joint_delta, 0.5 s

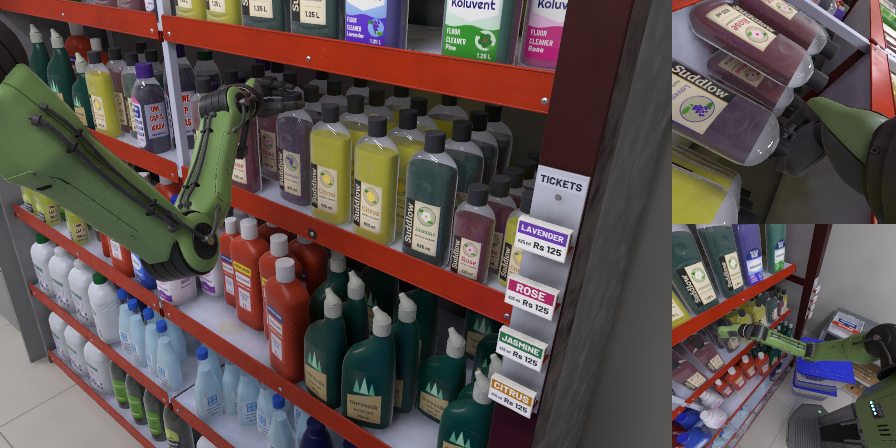R joints 23 23 99 -41 -65, 681 -371 225, 65 -75 -12, 75 66 0, 28, tips 16 25 124, 21 67 126, 5 68 125, -13 61 121. Torso joints 930. Base. Camera -434 -622 534, 88 13 -46, 14 -99 0

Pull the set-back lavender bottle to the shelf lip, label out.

R495497533475499485t502526492i500483495m500492498r500500500 B500500500
